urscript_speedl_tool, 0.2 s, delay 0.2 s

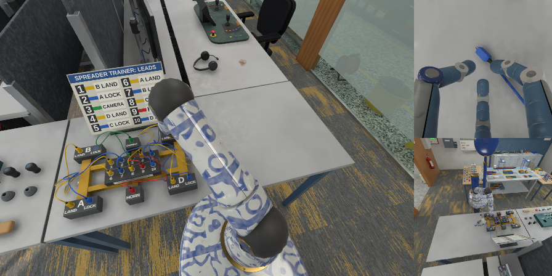R 23 736 501, 68 71 20, -67 71 -21, 24, tips 0 -20 146, 17 10 147, -17 10 147. Base. Camera 1585, 0 81 58, 100 0 0

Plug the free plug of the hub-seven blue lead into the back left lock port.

speedl(in_tool([0.000, -0.012, 0.044, 0.00, 0.00, 0.00]), a=5)
rq_move(212)
set_thumb([0.000, 0.000, 0.000])
set_index([0.000, 0.000, 0.000])
set_middle([0.000, 0.000, 0.000])
set_base([0.000, 0.000, 0.00])
